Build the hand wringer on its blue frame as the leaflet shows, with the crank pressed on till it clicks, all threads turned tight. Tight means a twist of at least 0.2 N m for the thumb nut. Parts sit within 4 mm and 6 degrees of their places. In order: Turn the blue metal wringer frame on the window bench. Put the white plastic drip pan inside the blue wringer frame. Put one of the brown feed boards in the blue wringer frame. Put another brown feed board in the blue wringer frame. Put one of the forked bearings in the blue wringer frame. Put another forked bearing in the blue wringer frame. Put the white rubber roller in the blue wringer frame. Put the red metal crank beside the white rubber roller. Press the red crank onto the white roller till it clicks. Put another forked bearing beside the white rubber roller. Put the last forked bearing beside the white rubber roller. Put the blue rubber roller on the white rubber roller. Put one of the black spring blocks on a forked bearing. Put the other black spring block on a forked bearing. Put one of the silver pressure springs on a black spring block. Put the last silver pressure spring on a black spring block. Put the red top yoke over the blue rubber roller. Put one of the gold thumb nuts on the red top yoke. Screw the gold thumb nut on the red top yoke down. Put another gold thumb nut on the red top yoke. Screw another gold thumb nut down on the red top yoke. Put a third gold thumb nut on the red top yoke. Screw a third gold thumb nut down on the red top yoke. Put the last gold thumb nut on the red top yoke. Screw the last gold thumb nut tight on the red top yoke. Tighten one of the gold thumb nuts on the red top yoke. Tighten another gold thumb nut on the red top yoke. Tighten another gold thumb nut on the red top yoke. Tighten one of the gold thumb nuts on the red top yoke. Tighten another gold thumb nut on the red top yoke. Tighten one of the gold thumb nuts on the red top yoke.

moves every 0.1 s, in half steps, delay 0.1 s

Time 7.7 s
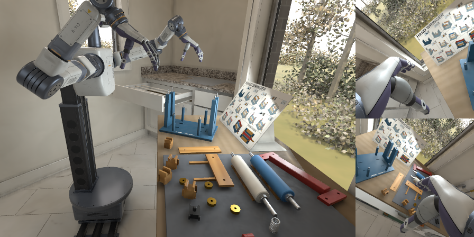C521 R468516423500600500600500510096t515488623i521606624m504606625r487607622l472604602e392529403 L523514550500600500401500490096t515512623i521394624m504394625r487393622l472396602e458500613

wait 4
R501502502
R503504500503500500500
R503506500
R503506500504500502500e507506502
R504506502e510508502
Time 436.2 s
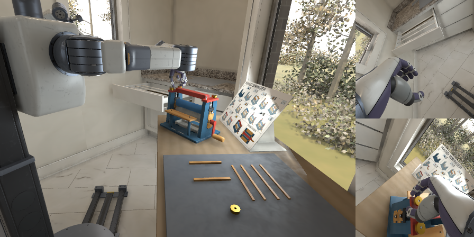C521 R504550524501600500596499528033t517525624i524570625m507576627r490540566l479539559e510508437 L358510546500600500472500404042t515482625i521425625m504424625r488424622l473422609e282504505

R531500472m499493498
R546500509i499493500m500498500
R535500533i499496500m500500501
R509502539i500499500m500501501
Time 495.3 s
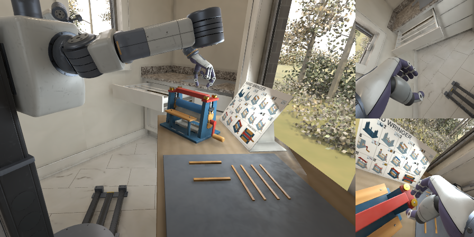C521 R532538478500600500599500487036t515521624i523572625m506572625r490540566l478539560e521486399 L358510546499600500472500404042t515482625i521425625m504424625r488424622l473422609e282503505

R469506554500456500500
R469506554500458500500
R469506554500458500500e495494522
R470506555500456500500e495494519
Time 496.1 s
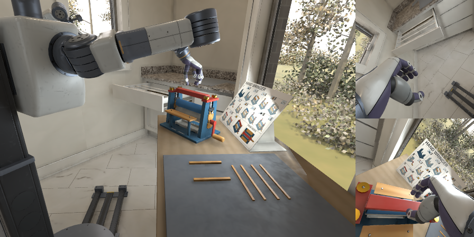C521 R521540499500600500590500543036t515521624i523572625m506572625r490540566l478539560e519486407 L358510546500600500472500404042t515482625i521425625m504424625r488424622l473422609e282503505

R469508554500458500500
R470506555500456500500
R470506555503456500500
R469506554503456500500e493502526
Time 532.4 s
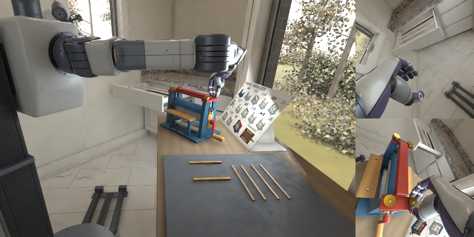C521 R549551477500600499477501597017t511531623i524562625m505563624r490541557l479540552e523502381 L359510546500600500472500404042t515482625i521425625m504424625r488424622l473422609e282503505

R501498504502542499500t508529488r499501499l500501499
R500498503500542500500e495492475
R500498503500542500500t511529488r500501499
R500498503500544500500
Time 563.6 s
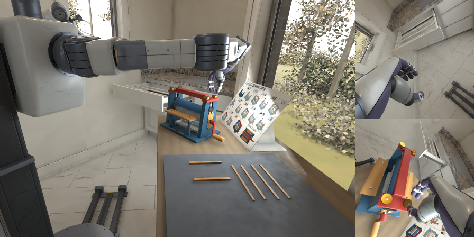C521 R550546477500600500456500590029t516526624i523571625m506570625r490540565l479539559e524502387 L358510546500600500472500404042t515482625i521425625m504424625r488424622l473422609e282503505

R500530500
R498522501
hold
hold
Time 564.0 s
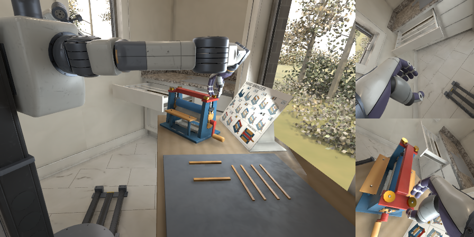C521 R549551477500600500456500590036t515521625i524572626m506572626r490540566l479539560e524503387 L358510546500600500472500404042t515482625i521425625m504424625r488424622l473422609e282503505

hold
R499500498t500508500i500493500m500494500
R497500500t500504499i500497499m500498499
Rt501515497i499492498m500493498r500500498l500500499
Rt500505500i500494500m500495500r500499500l501500500
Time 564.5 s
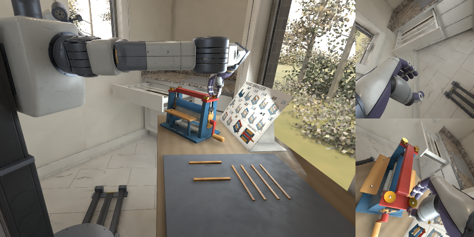C521 R549551477500600500456500590026t515527624i523567625m506568625r490540566l479539559e524503386 L358510546500600500472500404042t515482625i521425625m504424625r488424622l473422609e282503505

Rt500498501i500497501m500496501r500500501
Ri501497501m500497501r500500501l500500501
Rt501508498i500497499m500498499
Rt502522493i499491496m500491496r500500497l500500498
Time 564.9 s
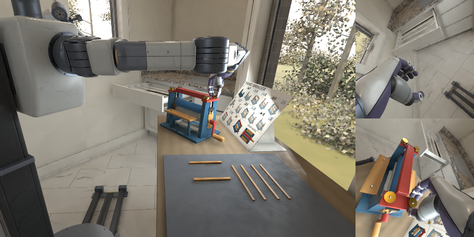C521 R549551477500600500456500590021t515526625i524562626m506563625r490540566l479539560e524503386 L358510546500600500472500404042t515482625i521425625m504424625r488424622l473422609e282503505

Rt503531489i498487495m500488494
R500500500500502500500t503532488i498487495m499487494r500500497l501501497
R498498501500514500500t503531488i498486495m499486494r500500497l501501497e501494492
R500498503500526500500r500500497
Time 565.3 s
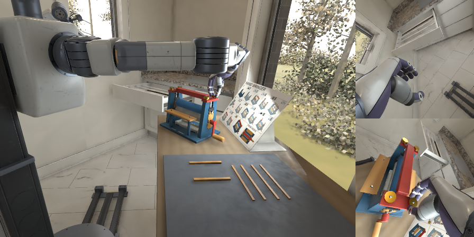C521 R549551477500600500458500591017t515530624i524561624m506563624r490540563l479540556e524503385 L359510546500600500472500404042t515482625i521425625m504424625r488424622l473422609e282503505

R500498503500536500500t503531487r500500497l500500498
R500500503500540500500r500500497l500500498
R500500503500540500500
R503500503502540499500t507531487i497489496m499485493r500501497l500501498
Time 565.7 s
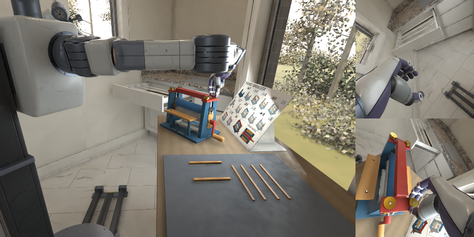C521 R549551477500600499481501598016t511530624i524559624m506564625r490540559l479540554e523503380 L358510546500600500472500404042t515482625i521425625m504424625r488424622l473422609e282503505

R503500503502540499500
R503498503500540500500
R503498503500540500500t511530488r500501499l500501498e496492483
R503498503500540500500
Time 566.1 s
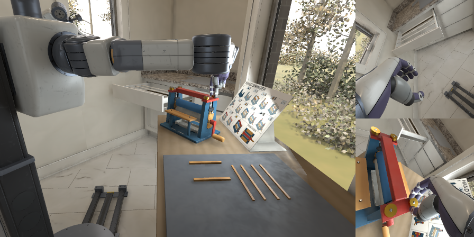C521 R549551477500600499506501600015t508531623i524559624m506564625r490541557l478541552e523502376 L358510546500600500472500404042t515482625i521425625m504424625r488424622l473422609e282503505

R503498503502542499500t514528489i497490496r499501499
R505498503500540500500
R505500503500528500500t516527490i497492497m499485493r499502499
Rt517527490
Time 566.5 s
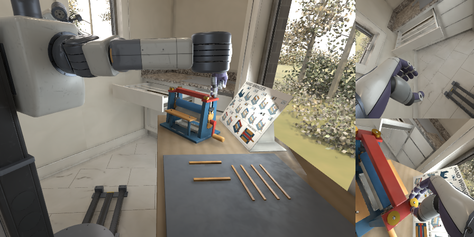C521 R548551477500600500528500596015t507530623i524558624m506564625r490542556l478542551e522502375 L358510546500600500472500404042t515482625i521425625m504424625r488424622l473422609e282503505

Rt518527490
Rt519526490i498493497
hold
R507500502499494498500t519526490m500486494
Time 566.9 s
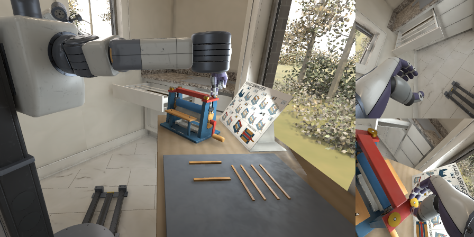C521 R548551477500600500529500596016t508530624i524558624m505564625r489543556l478542551e522502375 L358510546500600500472500404042t515482625i521425625m504424625r488424622l473422609e282503505

R507500502499480498500t519527489i497492497
R506500501500468500500t519528489
R504500502500460500500t519529488i497490496m500485493
R504500502502466499500
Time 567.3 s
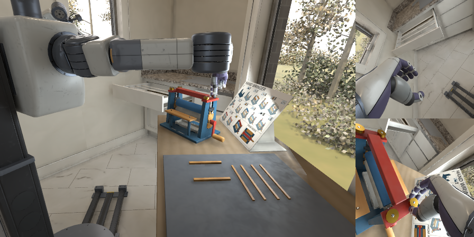C521 R549551477500600499511501599017t513530624i524560624m505563625r489543556l478542551e523502376 L358510546500600500472500404042t515482625i521425625m504424625r488424622l473422609e282503505

R503500503
hold
Rt512531487i497487495
hold
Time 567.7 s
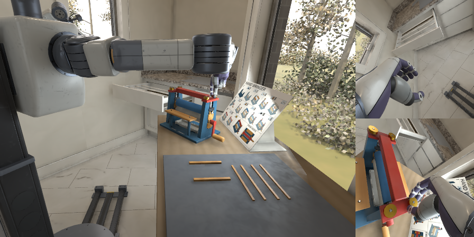C521 R549551477501600500502500600008t528537622i524558624m505562624r489543556l478542551e523502377 L358510546500600500472500404042t515482625i521425625m504424625r488424622l473422609e282503505

Rt497516494i498491497m500489495
Rt496497501i500499499m500498499
R503498497500500500500t496489504i501503501m500503501
Rt496487504i501505501m500505501
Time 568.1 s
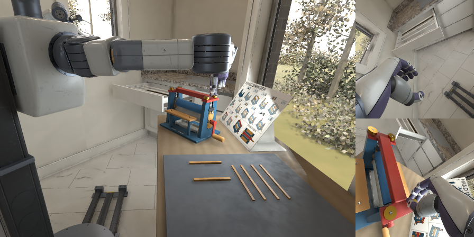C521 R549551478500600500503500600002t528542620i524558624m505562624r489543556l478542551e523502377 L358510546500600500472500404042t515482625i521425625m504424625r488424622l473422609e282503505

Rt497486503i500507500m500507500
Rt492479503i500511501m501509501r500498504l500498504
Rt487480502i500510501r500499503l500499503
Rt489488501i500507501r500498507l501498506
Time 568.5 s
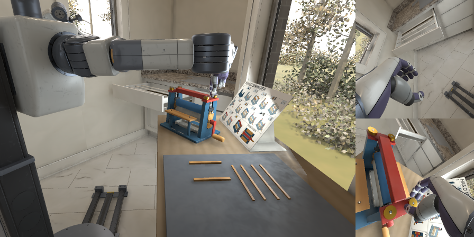C521 R549550477500600500503500600033t520522624i524569625m506571625r490542559l478540553e523502377 L359510546500600500472500404042t515482625i521425625m504424625r488424622l473422609e282503505

Rt495499500r500500504l501500503
Rr500500504l500500503
Rr500500502l500500502
Rt500502500r500500502
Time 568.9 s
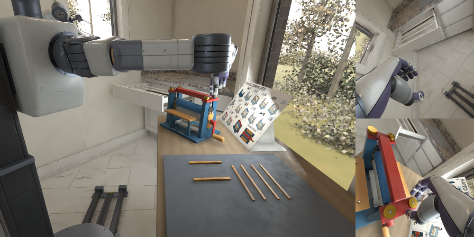C521 R549551477500600500502500600037t515520624i524572625m506572626r490541563l478540557e523502377 L358510546500600500472500404042t515482625i521425625m504424625r488424622l473422609e282503505

hold
Rr500500501l501500501
Rr500499501
hold
R500488500r500499501l500499501
R502468499
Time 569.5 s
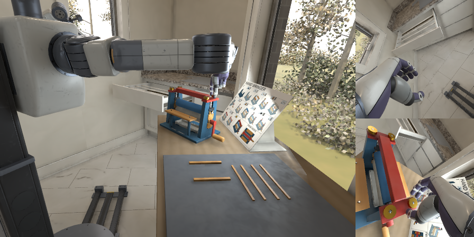C521 R549551477500600500502500600036t515521624i524572625m506572626r490541565l479540559e523502377 L358510546500600500472500404042t515482625i521425625m504424625r488424622l473422609e282503505

R499452498500508500500e499484498
R493450495500518500500e497480490
R488462489500530500500e495488478
R484478484500536500500
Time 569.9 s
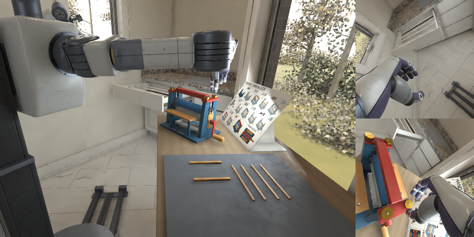C521 R548542477500600500510500600036t515521624i524572625m506572626r490540566l478539560e522499375 L359510546500600500472500404042t515482625i521425625m504424625r488424622l473422609e282503505

R483494483500540500500
R483500483500542500500
R484500484500544500500
R484498484500544500500
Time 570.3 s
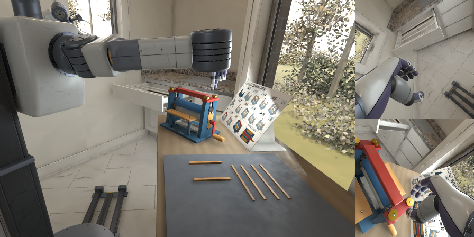C521 R545541474500600500535500594036t515521624i524572625m506572626r490540566l478539560e521501370 L359510546500600500472500404042t515482625i521425625m504424625r488424622l473422609e282503505

R482500484500542500500
R483500483500542500500
R483500483498542501500
R484500484498542501500
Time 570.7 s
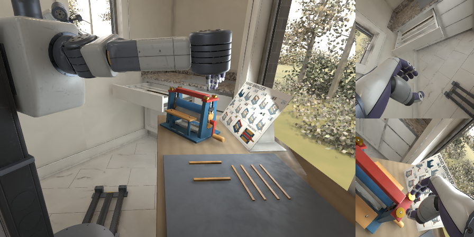C521 R542541470501600500560500580036t515521624i524572625m506572626r490540566l478539560e521501368 L358510546500600500472500404042t515482625i521425625m504424625r488424622l473422609e282503505

R483500486500542500500
R483502486500542500500
R486516486500536500500
R490540490498524501500
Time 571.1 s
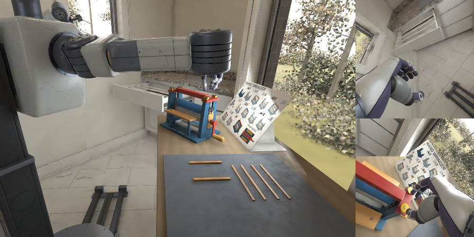C521 R539541467500600500579500561036t515521624i524572625m506572626r490540566l478539560e521501369 L358510546500600500472500404042t515482625i521425625m504424625r488424622l473422609e282503505

R496554495
R499550498
R500534500500500500500
R500516500
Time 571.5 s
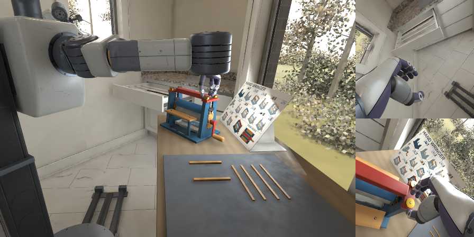C521 R538550467500600499584500555036t515521624i524572625m506572626r490540566l478539560e521502369 L359510546499600500472500404042t515482625i521425625m504424625r488424622l473422609e282503505

hold
R500500500
hold
Rt500506500i500494500m501494500e499490498
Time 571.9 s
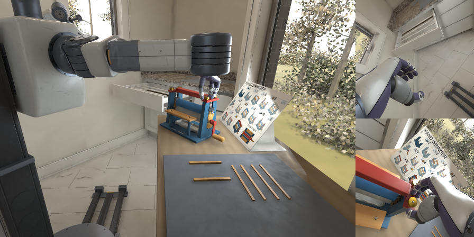C521 R538551467500600499584500555036t515521624i524572625m506572626r490540566l478539560e521502369 L358510546500600500472500404042t515482625i521425625m504424625r488424622l473422609e282503505

R500500503t500503500i499498500m500498499
Rt501513498i499494499m500493498r500500498l501501498
R500500503t502523493i498489497m499488496r500500497
Rt503530488i498485495m500485494l501501497
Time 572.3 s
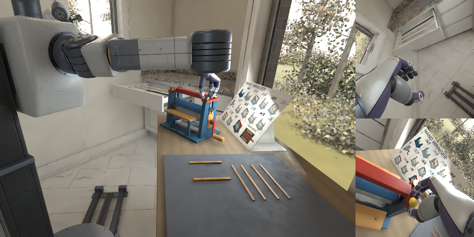C521 R538551467500600499583500555020t516529624i523564624m506564624r490540564l479539558e521501370 L358510546500600500472500404042t515482625i521425625m504424625r488424622l473422609e282503505

Rm500489495r500500497l501500497
Rt502528489i499489497m500487495r500500497
Rr500500497l500500498
Ri499490497r500500497l500500498
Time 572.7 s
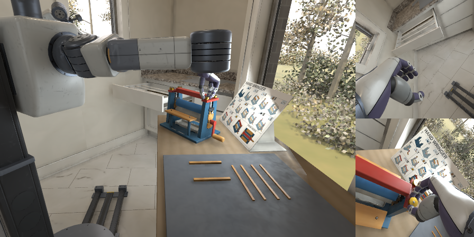C521 R538551467500600499583500555017t516530623i523562624m507563624r490540561l479540555e521501370 L358510546500600500472500404042t515482625i521425625m504424625r488424622l473422609e282503505

Rl500500498
R503500503500502500500r500501497l500501498
R504500502500514500500
R504500502502528499500
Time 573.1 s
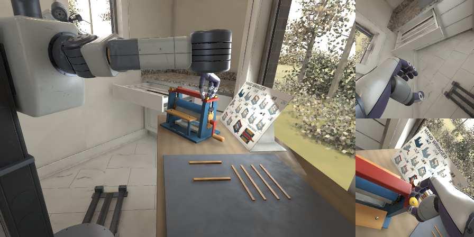C521 R538551467500600499585500553017t516530623i523562624m507563624r490541558l478540553e522501371 L358510546500600500472500404042t515482625i521425625m504424625r488424622l473422609e282503505

R504500502502538499500r500501499l500501498
R504500502500540500500
R504500502500540500500
R504500499500540500500t507528489r500501499
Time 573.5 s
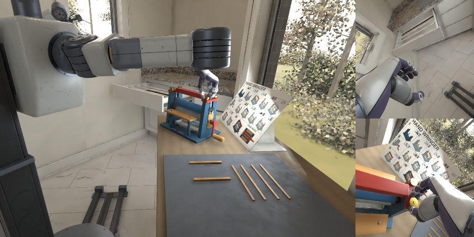C521 R538551467500600500595500531017t511530623i523560624m507564624r490542557l478541551e522499376 L358510546500600500472500404042t515482625i521425625m504424625r488424622l473422609e282503505

R504500499500542500500
R506500498500542500500t510528488i499493497m498485493r500501499
R504500499500542500500
R505500496500542500500t513528489i498494498
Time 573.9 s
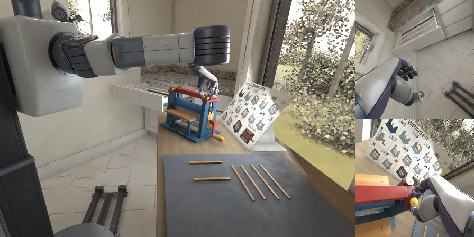C521 R538551467500600500600500506016t509531623i524560623m506565624r490543556l478541551e523498383 L358510546500600500472500404042t515482625i521425625m504424625r488424622l473422609e282503505

R506500498499542498500
R506500498497540500500
R505500496498528501500t515528488i498492497
hold
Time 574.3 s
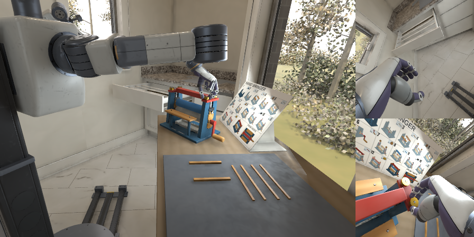C521 R538551467500600499599500484017t509531623i524562624m506564624r490543556l478541551e523497389 L358510546500600500472500404042t515482625i521425625m504424625r488424622l473422609e282503505

Rt517528488i498490497
hold
hold
R505500503500512500500i497488496m500487495
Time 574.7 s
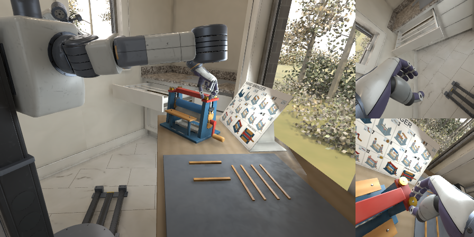C521 R538551467500600499598500483017t512531623i524563624m506563624r490543556l478541551e523497389 L358510546500600500472500404042t515482625i521425625m504424625r488424622l473422609e282503505

R505500503502522499500e498488520
R505500503502528499500
R505500503500528500500t516529488m499487494
R505500503500520500500
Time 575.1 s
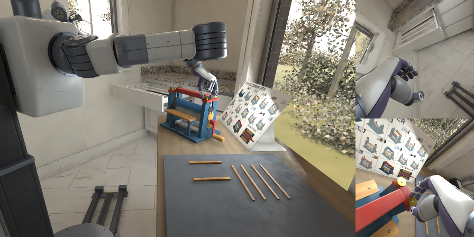C521 R538551467500600500595500469017t510531623i524562624m507563624r490543556l478541551e523495392 L358510546500600500472500404042t515482625i521425625m504424625r488424622l473422609e282503505

Rt518530487
hold
Rt519530487
hold
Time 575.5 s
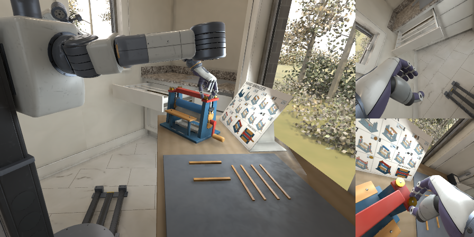C521 R538551467500600500594500466016t522531623i523562624m506563624r490543556l478541551e523495393 L358510546500600500472500404042t515482625i521425625m504424625r488424622l473422609e282503505

R503500500500508500500t505528488
R500500500500516500500t498523491i498487495m499483493
R500500500500524500500
R500500500500526500500t497524491m500483493
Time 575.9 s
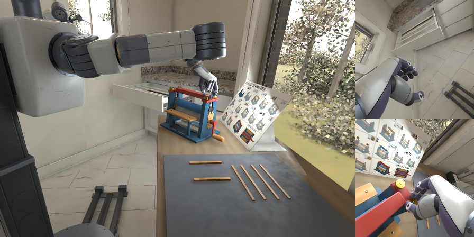C521 R539551467500600500591500459011t526535623i523560624m504562624r490543556l478541551e523495395 L358510546500600500472500404042t515482625i521425625m504424625r488424622l473422609e282503505

R499502498500522500500t497525490i498488496
hold
Rt497526489i499489496
R499502498498502501500
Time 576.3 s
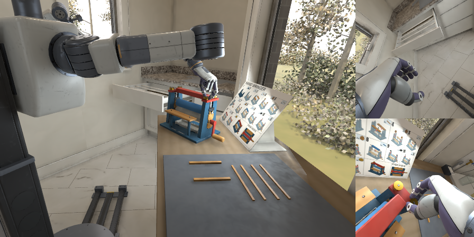C521 R539551467501600500587500450012t524534623i523559624m506563625r490543556l478541551e523495397 L359510546500600500472500404042t515482625i521425625m504424625r488424622l473422609e282503505

Rt496525489i499490496
Rt495524490i498491497
R497502497500502500500t495523491i498492497m500483492
R497502497500510500500t494523491
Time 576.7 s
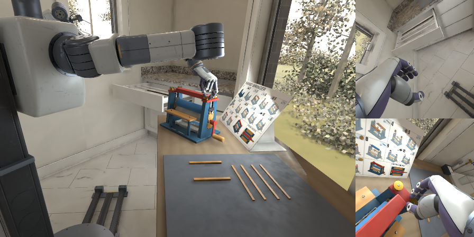C521 R539550467500600500586500450012t523534623i523559624m506563625r490543556l478541551e523495398 L359510546500600500472500404042t515482625i521425625m504424625r488424622l473422609e282503505

R497502497500520500500t494522491m499484492
R497502497498526501500t493522491i499493497e497490521
R497502497498526501500e495484522
R498502494
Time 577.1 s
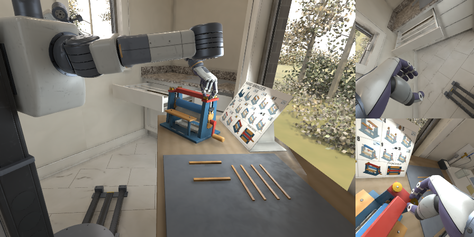C521 R539550468500600500579500438013t520534624i523558624m505564625r490543556l478541551e522493401 L359510546499600500472500404042t515482625i521425625m504424625r488424622l473422609e282503505

Rt496526489i499492497m500480491
R498502494500502500500m500480490
Rt495526488i498492497
hold
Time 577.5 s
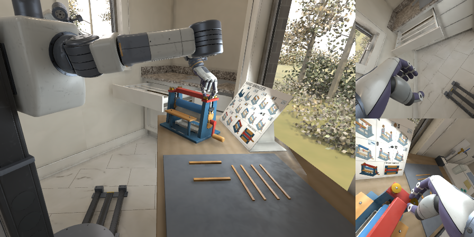C521 R539550468500600500577500436013t520533624i524558624m506565625r490543556l478541551e522493402 L359510546499600500472500404042t515482625i521425625m504424625r488424622l473422609e282503505

R498502494498506501500e498492504
R498502494498514501500e495482512
R498502494498522501500
R495502494499526498500
